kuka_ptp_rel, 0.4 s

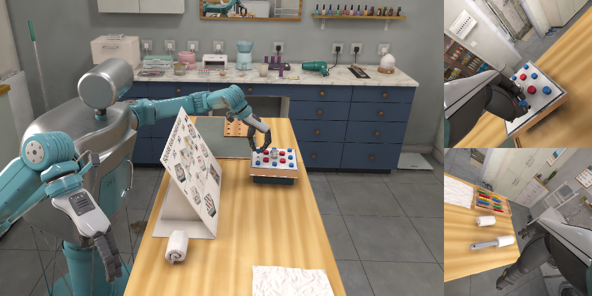R joints 145 84 -82 95 -106 105 -148, 465 -553 1073, 0 0 -100, 87 -50 0, 96, tips 15 -12 123, 21 106 124, 4 106 125. L joints 105 48 -66 101 60 -92 56, 632 264 941, 0 0 -100, -98 -17 0, 11, tips 15 -33 124, 24 -59 125, 6 -58 126. Torso joints 136. Base. Camera 836 -1047 1588, -23 87 -44, 97 26 1

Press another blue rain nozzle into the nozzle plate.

R: PTP_REL {A1 0.04, A2 0.02, A3 0.03, A4 0.06, A5 0.01, A6 0.06, A7 0.02}
L: PTP_REL {A1 -0.15, A2 -0.10, A3 0.00, A4 -0.05, A5 -0.11, A6 -0.04, A7 0.49}
L: GRIP(0.0)
L: SET_thumb({thumb_x -0.6, thumb_y -1.2, thumb_z -0.2})
L: SET_index({index_x -0.4, index_y 0.9, index_z -0.1})
